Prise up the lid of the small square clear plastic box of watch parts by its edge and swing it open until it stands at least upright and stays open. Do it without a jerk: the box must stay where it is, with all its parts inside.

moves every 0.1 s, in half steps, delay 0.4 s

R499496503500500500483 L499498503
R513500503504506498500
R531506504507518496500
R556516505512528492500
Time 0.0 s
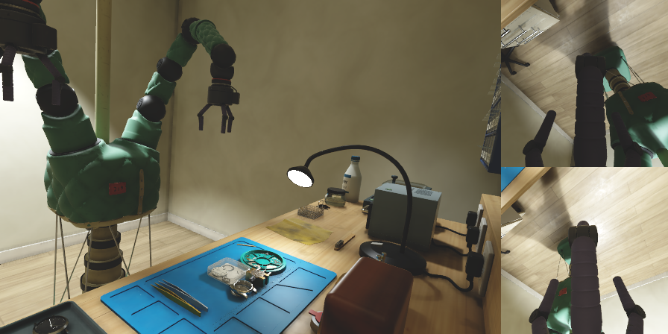C509 R395499383500600500440500420102e339415448 L473509493500600500440500420102e433412563

R577524506512534489500
R589528504513536486500
R595530505511538486500
R597530504510538484500
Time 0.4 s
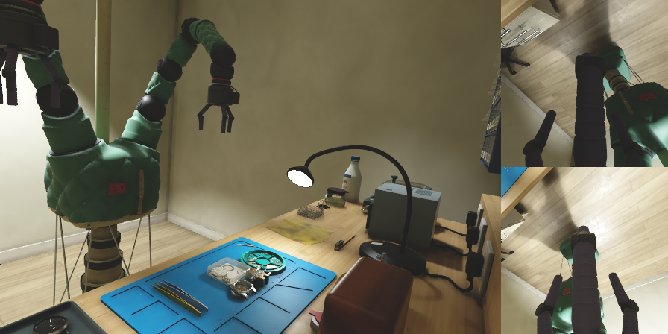C509 R397499383501600502437502423085e340416447 L473509494500600500440500420102e434412563

R597532504509538482500
R596534503508538480500
R596536503507538478500
R596536503506540477500
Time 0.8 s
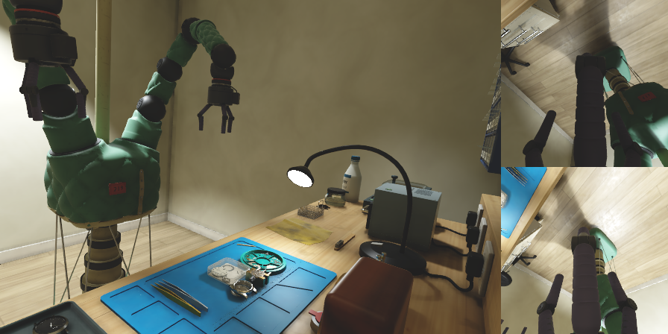C509 R411504383509599508423512437085e347420442 L473509493500600500440500420102e434412563

R596536503504540473500
R594538504503540471500
R593538502501540470500
R592542500499542471500
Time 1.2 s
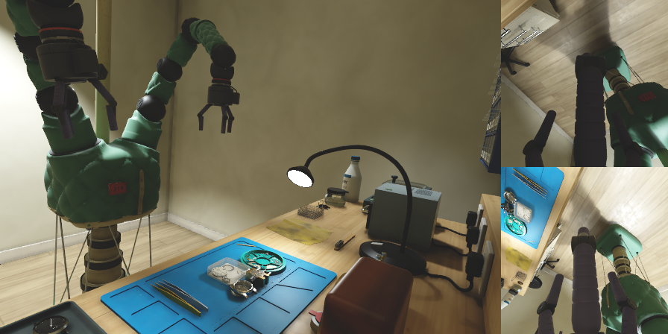C509 R424509383519598509415521452085e354425438 L473509493500600500440500420102e433412563

R592544500495542473500
R590546501495544473500
R588546500493544472500
R586548501493544470500
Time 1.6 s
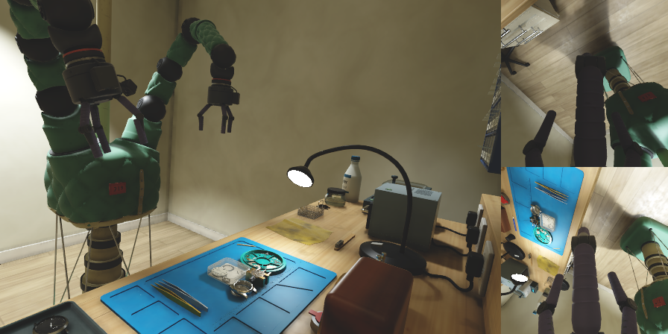C509 R439516383534594506410534472085e358428436 L473509493500600500440500420102e433412563

R585550499492544466500
R583552500493542463500
R582554498492542462500
R580556499491538460500
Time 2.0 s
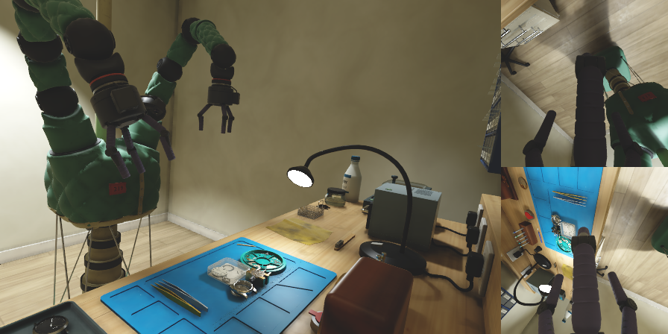C509 R455524382548588493412547494085e363432435 L473509493500600500440500420102e433412563

R578560498490536458500
R573562498491532455500
R570566500490530454500
R566568502490526454500
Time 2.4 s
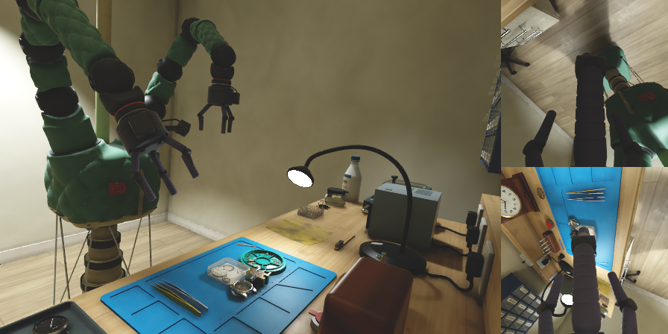C509 R468533381560577478423563511085e369437435 L473509494500600500440500420102e433412563

R562570502490524454500
R555566501488522454500
R543556500487520457500
R528540502489514465500
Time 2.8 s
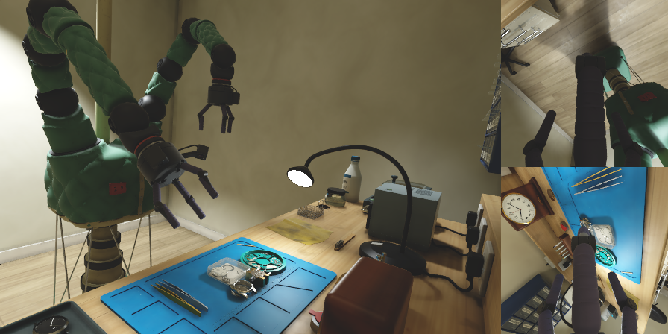C509 R480543380570561463442579520085e377447433 L473509494500600500440500420102e433412563

hold
R504508503496504488500
R500500500497502495500
hold
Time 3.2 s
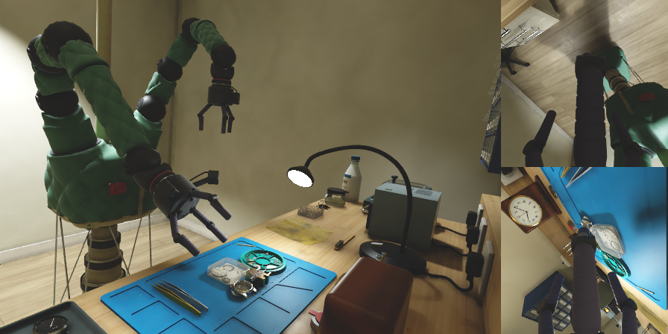C509 R488553380576544452461590521085e386462432 L473509494500600500440500420102e433412563

R498496501
hold
hold
R500506504497500495500
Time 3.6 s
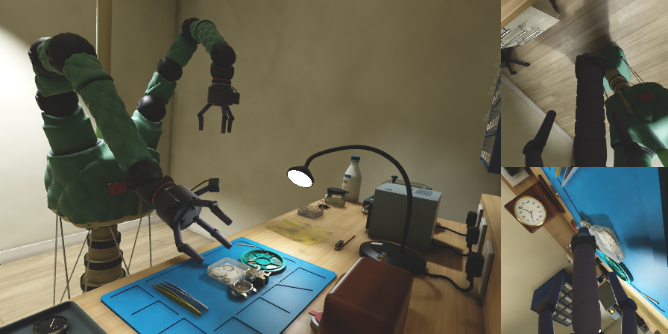C509 R490556380578535448471594519085e389468432 L473509494500600500440500420102e433412563

R503524510493502490500
R511536508491504487500
R520532499492504488500
R522520491494502492500
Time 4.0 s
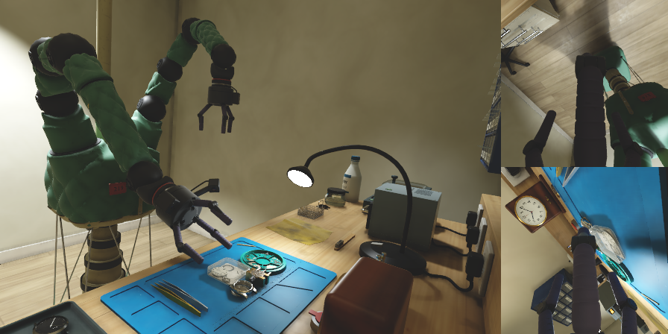C509 R490556380578534448472594519085e389468432 L473509494500600500440500420102e433412563

R520506487496500493500
R513504491
R505506497
R500506500
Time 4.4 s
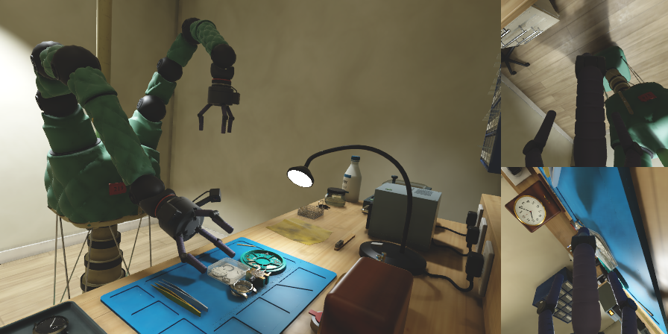C509 R492561380579527445477596515085e391474432 L473509494500600500440500420102e433412563

hold
hold
R499502503
hold
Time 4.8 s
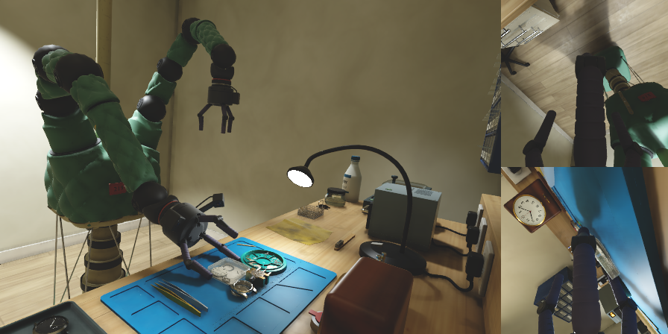C509 R494562379580525445479597514085e393479432 L473509494500600500440500420102e433412563

hold
hold
hold
hold
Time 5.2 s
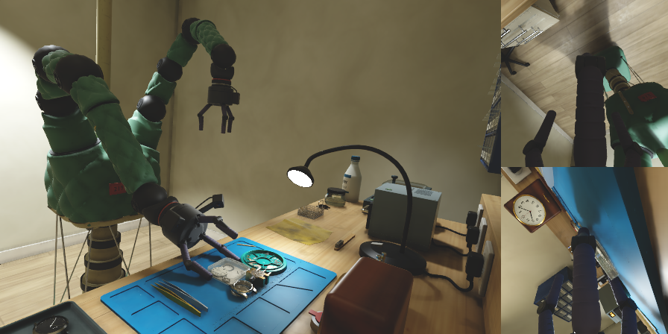C509 R494562379580524445480597514085e393479432 L473509494500600500440500420102e433412563

hold
R499502503497500499472
R497502504496500497500
hold
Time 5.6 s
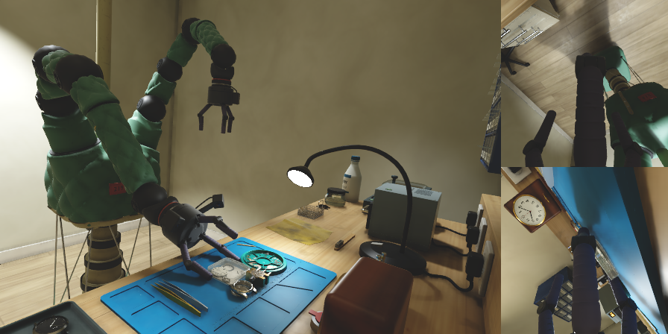C509 R494562379580525445480597514085e393480432 L473509494500600500440500420102e433412563

hold
R499502503
hold
hold
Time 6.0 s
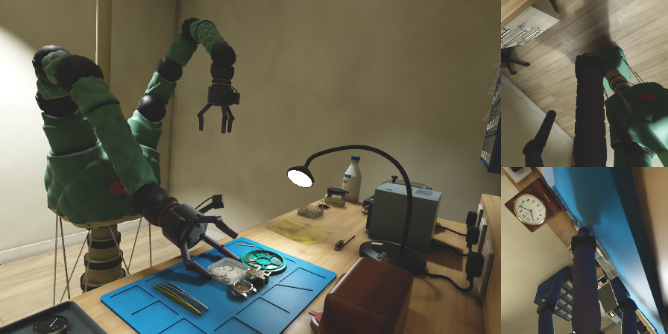C509 R494562379580523445481597513085e393480432 L473509494500600500440500420102e433412563

hold
R503500501508502512500
R504500498515502524500
R505502497522500534500
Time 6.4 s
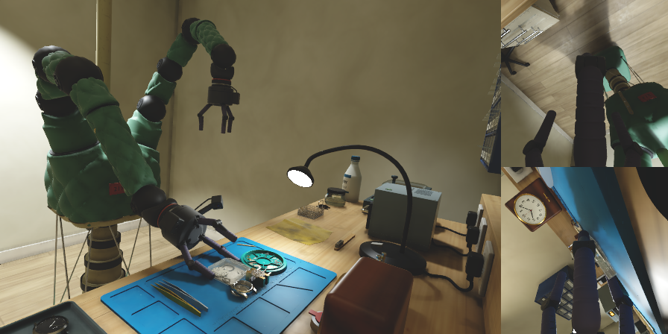C509 R494563379581523445481597513075e393481432 L473509494500600500440500420102e433412563

R505506497525500539500
R504508498528500542500
R504512498528502542500
R502512499525500536500
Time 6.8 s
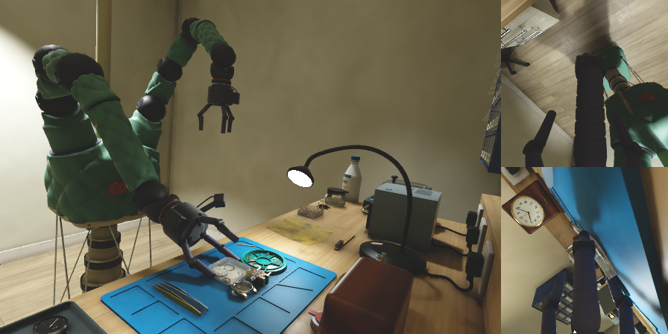C509 R495562379579529446476596517075e393479432 L473509494500600500440500420102e433412563

R503512501522500529500
R502510499517500525500
R501512502516500523500
R502510499514500520500 L498496501
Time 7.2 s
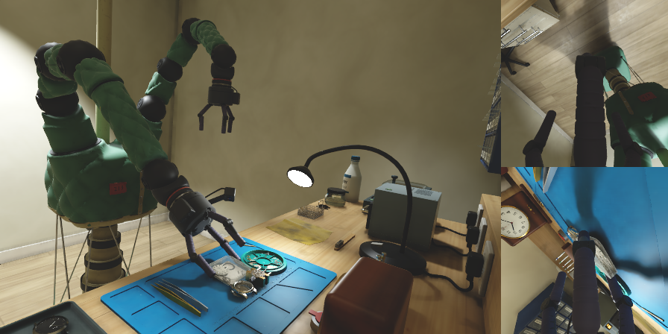C509 R496562378570552451457586529075e394471433 L473509494500600500440500420102e434412563

R500510500514500518500
R501510502512500514500
R500510500509500513500
R500510500509500513500
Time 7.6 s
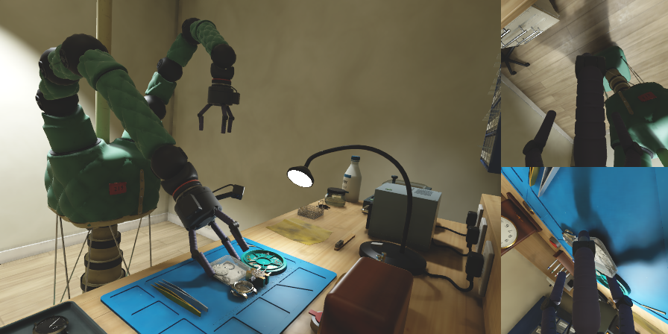C509 R496562378562565456446576537075e396467432 L473509494500600500440500420102e433412563

R501512502509498513500
R500512500510500515500
R501512502510500515511
R502508504508500512500
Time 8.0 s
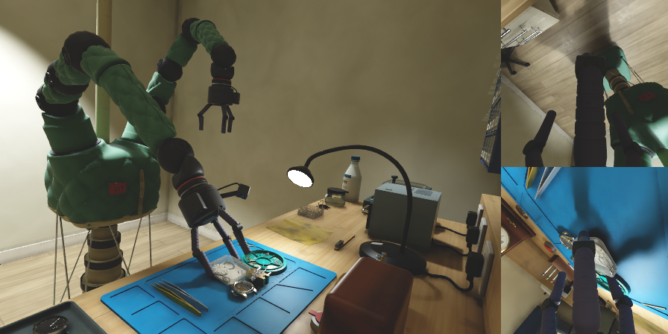C509 R496563377557572460441569541075e398466431 L473509494500600500440500420102e433412563

R500506504
R492500506500500500500
R483488511494500492460
R472486519493500490460
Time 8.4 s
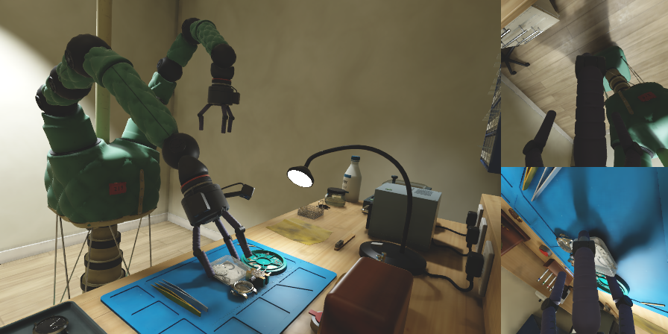C509 R497563377551578464436563544075e399467432 L473509494500600500440500420102e433412563

R465486524493500490460
R464490530495500491460
R462496531496500493460 L498498501
R463496528496498493460
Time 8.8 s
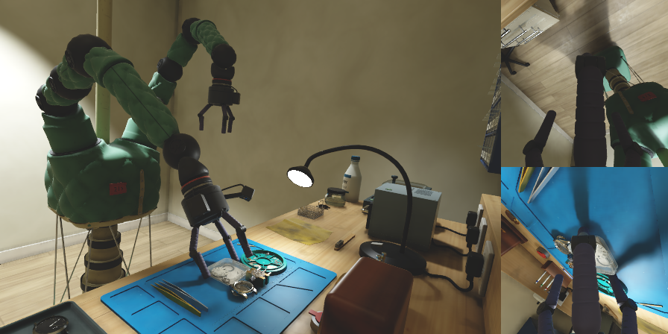C509 R496564377551578464435562544086e399467432 L473509494500600500440500420102e433412563

R465500524496500493460
R472504521495500491460
R485508514496500493500e496500493
R491510509
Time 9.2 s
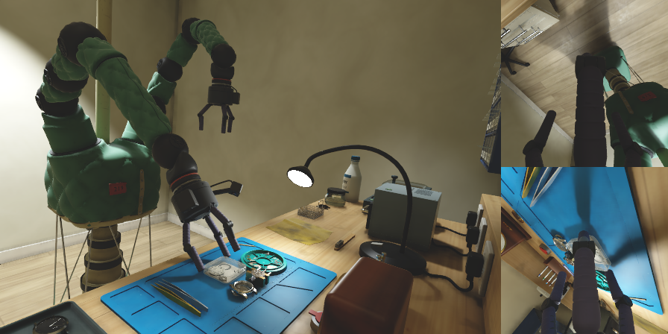C509 R491563381555574461439567542074e396461431 L473509494500600500440500420102e433412564

R495512507
hold
hold
hold
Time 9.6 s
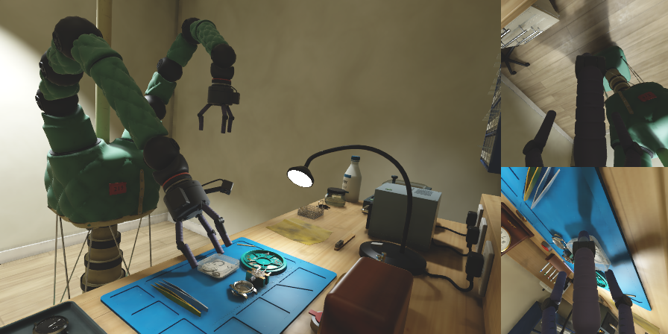C509 R487563384558571459442571540074e393459431 L473509494500600500440500420102e433412563

hold
hold
hold
hold
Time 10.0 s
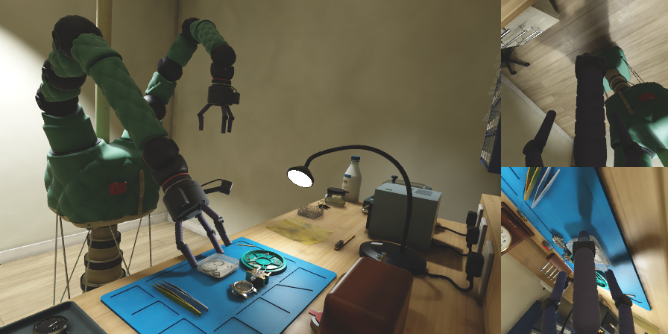C509 R487562384558570459442571539074e393458431 L473509494500600500440500420102e433412563

hold
hold
hold
hold
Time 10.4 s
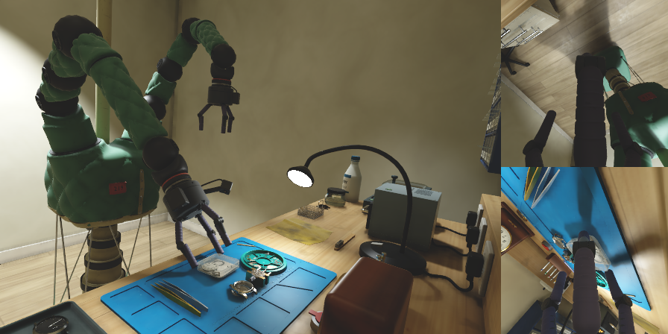C509 R487563384558570459442571540074e393458431 L473509494500600500440500420102e433412563

hold
hold
hold
hold
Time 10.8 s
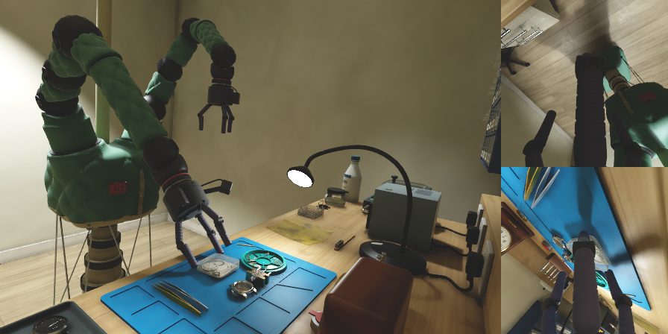C509 R487563384558570459442571540074e393458431 L473509494500600500440500420102e433412563

hold
hold
hold
hold
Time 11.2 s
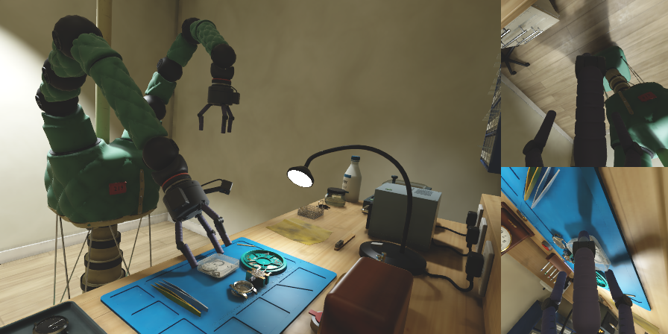C509 R487563384558570459442571540074e393458431 L473509494500600500440500420102e433412563

hold
hold
hold
hold
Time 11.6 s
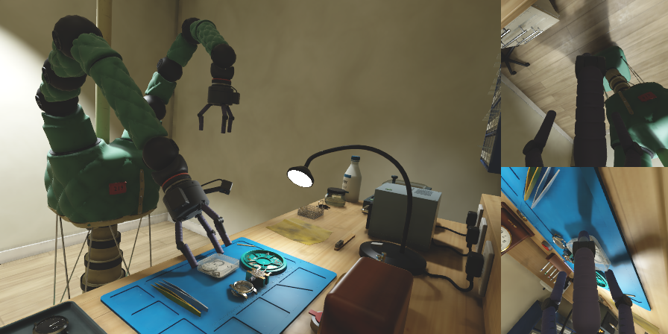C509 R487563384558570459442571540074e393458431 L473509494500600500440500420102e433412563

hold
hold
hold
hold
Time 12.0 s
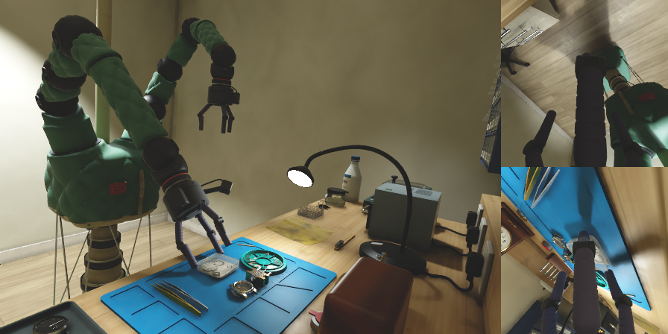C509 R487563384558570459442571540074e393458431 L473509494500600500440500420102e433412563

hold
hold
hold
hold
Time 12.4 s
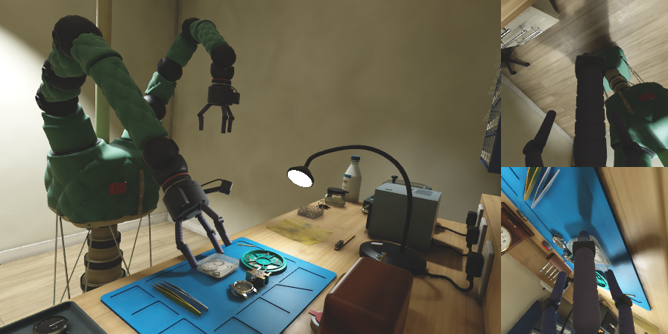C509 R487563384558570459442571540074e393458431 L473509494500600500440500420102e433412563

hold
hold
hold
hold
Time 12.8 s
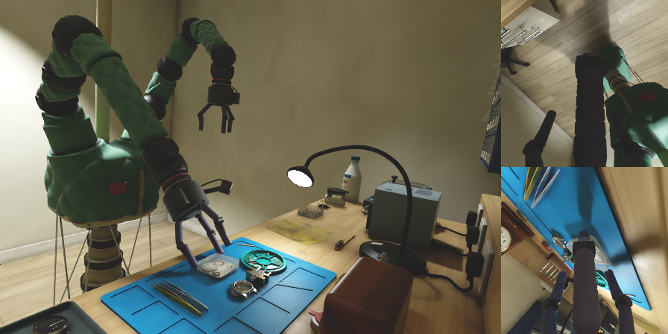C509 R487563384558570459442571540074e393458431 L473509494500600500440500420102e433412563

R497510504
R499502503
R500496500502500504500
R504494495504500507500
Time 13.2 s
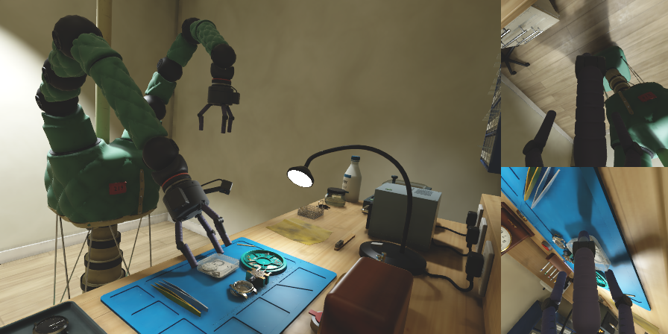C509 R487563384558570459442571540074e393458431 L473509494500600500440500420102e433412563

R512494492505500509500
R520492486504500507500
R525494487505500506500
R525494487
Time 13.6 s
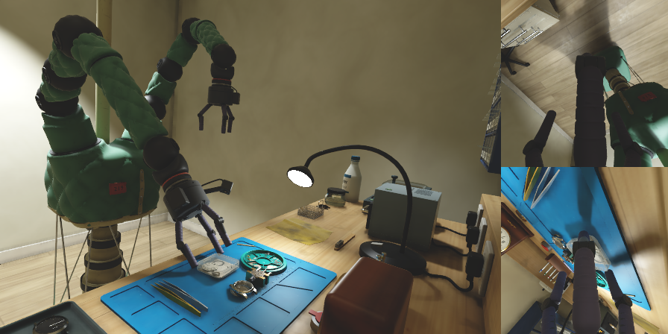C509 R487563384557571460441570540074e393458431 L473509494500600500440500420102e433412563

R520496492
R515496494
R508498498500500500511
hold
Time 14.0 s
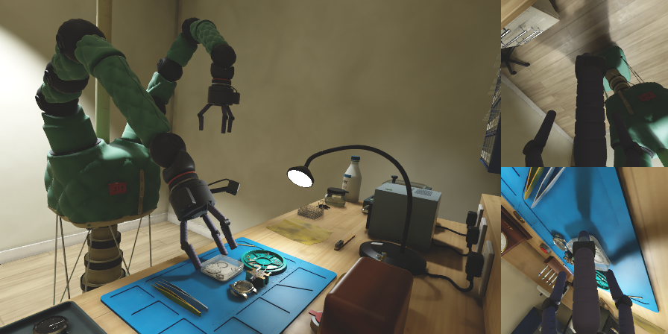C509 R490562381554575461438566542074e395460431 L473509494500600500440500420102e433412563

hold
hold
hold
hold
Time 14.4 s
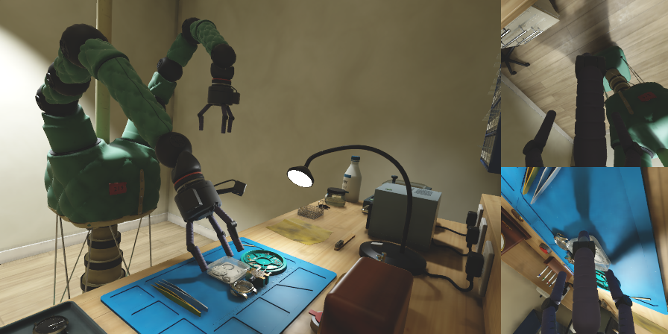C509 R493562380554575462438566543074e397462432 L473509494500600500440500420102e433412563

hold
hold
hold
hold
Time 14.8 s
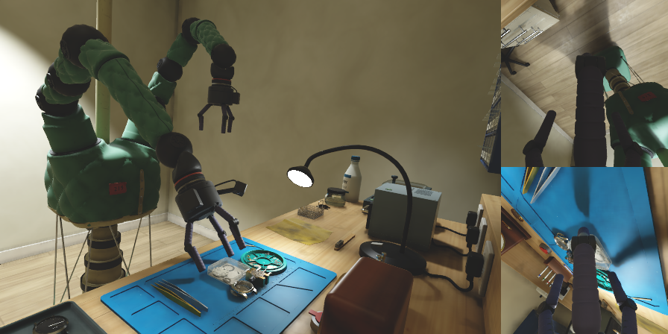C509 R493562380554575462438566543085e397462432 L473509494500600500440500420102e433412563

R494496505
R494494505
hold
hold
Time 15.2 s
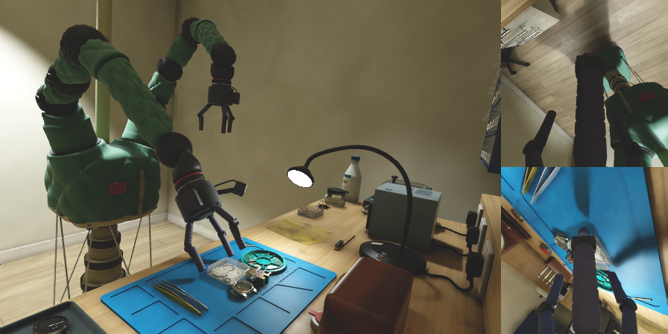C509 R493562380554575462438566543085e397462432 L473509494500600500440500420102e433412563

hold
R494496501495500496500
R492492502494500492500
R490492503492500488500
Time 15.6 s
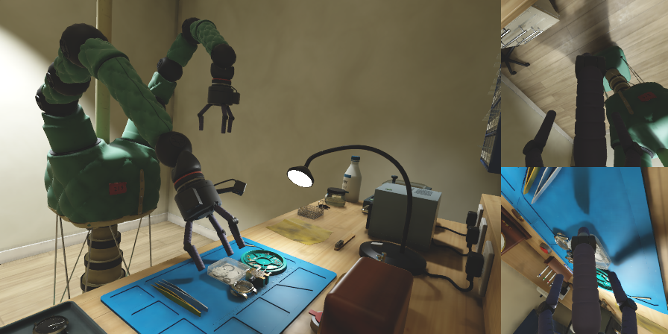C509 R493562380554575462438566543085e397462432 L473509494500600500440500420102e433412563

R489492505491500487500
R490492507489500483500
R493490508487498480500
R496490509485498476500
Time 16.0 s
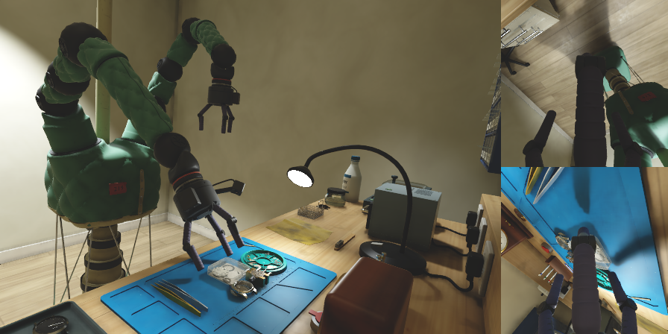C509 R492562380555574461439567542085e396461432 L473509494500600500440500420102e433412563

R495490507484498472500
R496490506481498467500
R496492506479498464500
R497494508476498463500
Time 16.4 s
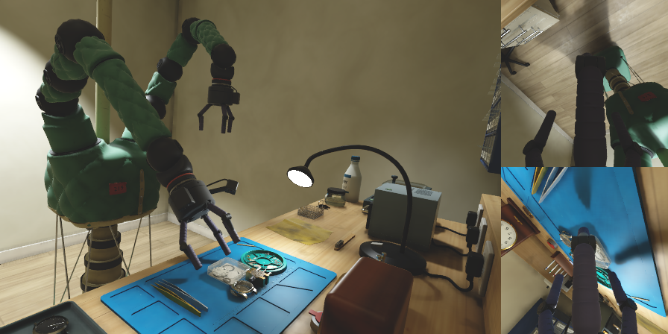C509 R491561381561566456445575537085e395460431 L473509494500600500440500420102e433412563

R501496506475498461500
R502500504475500461500
R508504498479500468500
R518506491486500478500
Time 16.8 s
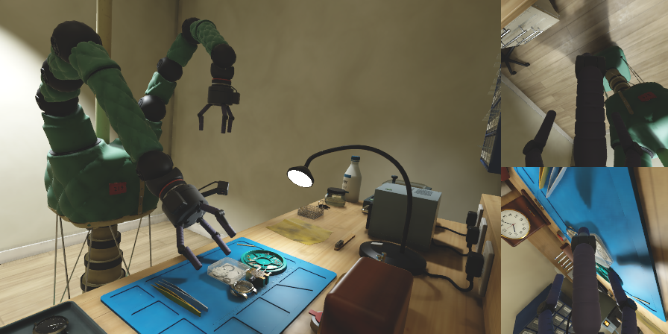C509 R490560381571550450458586528085e393462429 L473509494500600500440500420102e433412563

R522506486491500487500
R520504486
R513504491
R504508495
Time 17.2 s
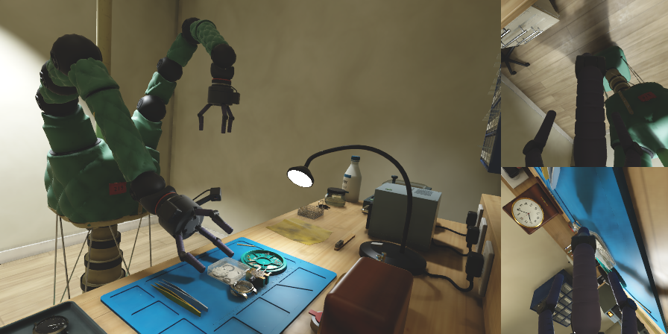C509 R491561381578530446475595517085e394469427 L473509494500600500440500420102e433412563

R500506500
hold
R496504502500500500500
hold
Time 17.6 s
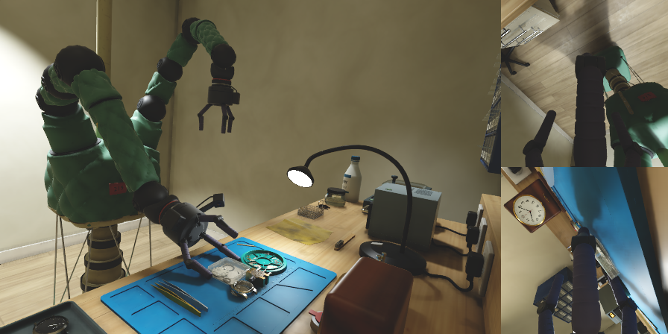C509 R494562379580525445479597514085e396475427 L473509494500600500440500420102e433412563

hold
hold
hold
R497504504499500498472
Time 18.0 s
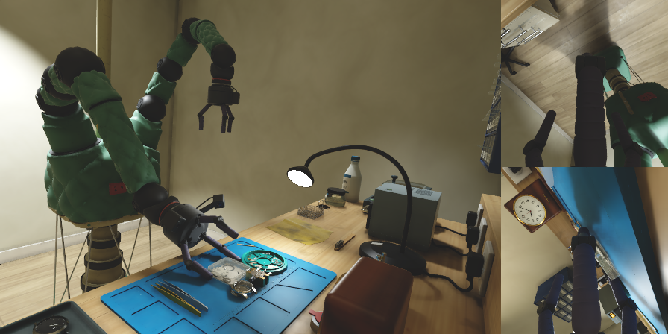C509 R494562379580524445480597514085e396476427 L473509494500600500440500420102e433412563

R497504504498500496500
hold
hold
hold
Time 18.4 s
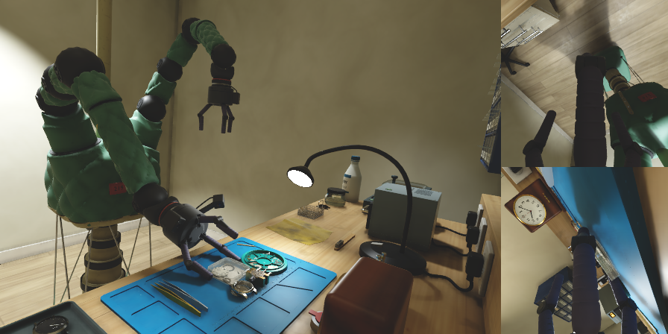C509 R494562379580524445480597514085e396476427 L473509494500600500440500420102e433412563

hold
R502502504
R502502504501500502500
R503502501508500512500
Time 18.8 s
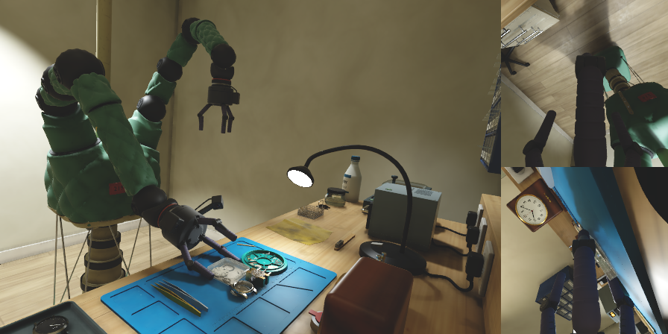C509 R494563379580522444482598513078e396477427 L473509494500600500440500420102e433412563

R504504500515500524500
R506504499523500536500
R506508499525500541500
R506510499528500542500
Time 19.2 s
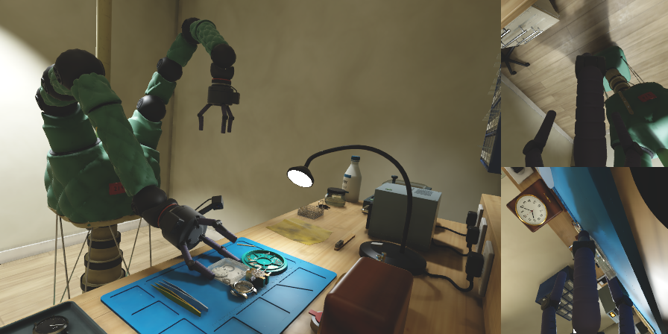C509 R494563379580522444482598513075e397477427 L473509494500600500440500420102e433412563

R504514500527500540500
R504512500525500536500
R503514501521500532500
R501514502517500529500
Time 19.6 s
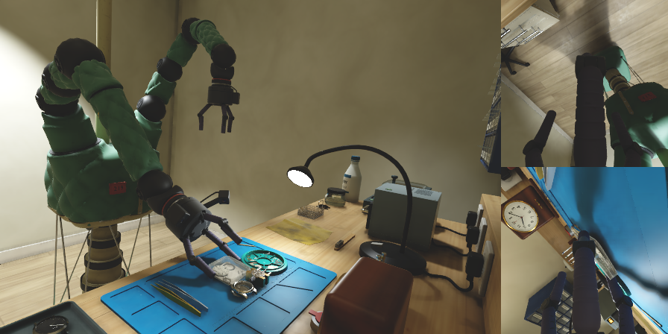C509 R495562378576537447469593521075e396471428 L473509494500600500440500420102e433412563

R501512502515500524500
R501510502513500520500
R501510502511500517500
R501508502509500513500
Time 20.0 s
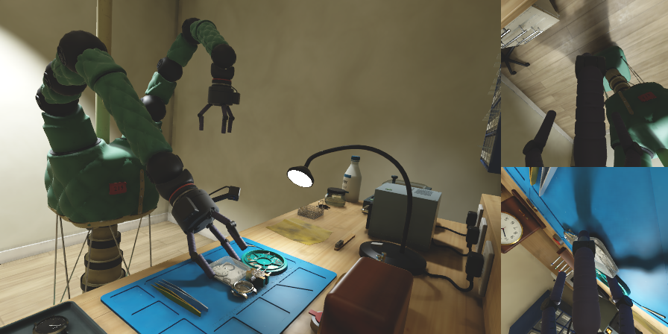C509 R496563378566559454451581534075e396466430 L473509494500600500440500420102e434412563

R500508500509500513500
R500508500509500513500
R501508502508500516500
R501510502509502518500
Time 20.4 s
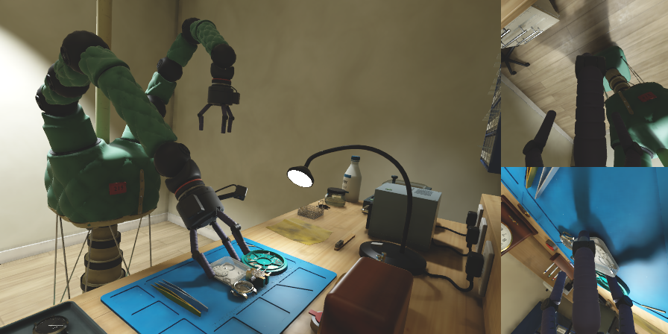C509 R496563377559569458443572539075e398466431 L473509494500600500440500420102e433412563

R502512504511500517500
R501512506510500515500
R501512506508498512500
hold
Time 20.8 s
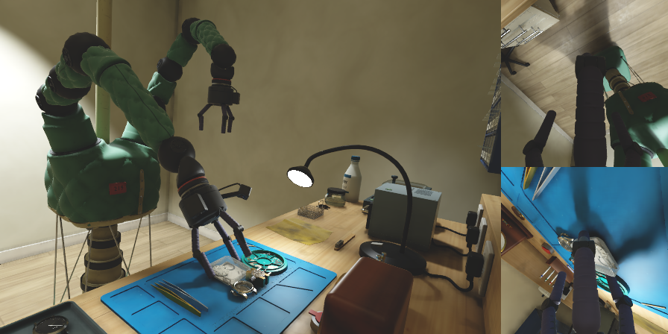C509 R497563377555574462439567542075e398467431 L473509494500600500440500420102e433412563

hold
hold
hold
hold
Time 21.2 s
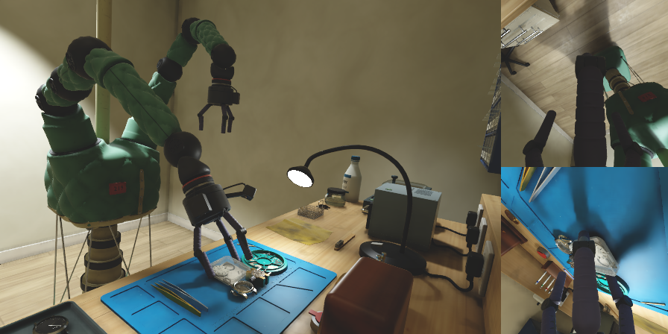C509 R497564377550579466435561545075e400469432 L473509494500600500440500420102e433412563

hold
hold
hold
hold
